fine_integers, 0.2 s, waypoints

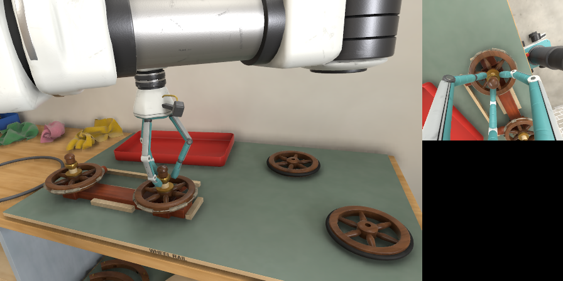R 411 -178 104, 0 0 -100, -57 82 0, 32, tips 0 -22 198, 22 12 200, -16 11 199. Base. Camera -73 -492 415, 86 34 -38, 35 -94 -6
41059,-17827,10351,9384,-29951,-2,3229,0,-2239,19828,2246,1235,19952,-1638,1080,19875,0,0,0

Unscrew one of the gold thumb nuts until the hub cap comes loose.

41079,-17879,10336,354,-31376,-32,3155,0,-2233,19832,2223,1229,19951,-1638,1180,19875,-1,6,0
